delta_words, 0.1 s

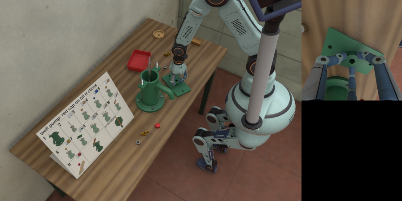R 143 1142 993, 1 100 0, 47 0 -89, 30, tips 0 -22 146, 19 10 146, -21 13 146. Base. Camera 1897, 0 80 60, 100 0 0

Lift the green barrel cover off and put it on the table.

R right 0 close 4t500499500i501500500m499501500
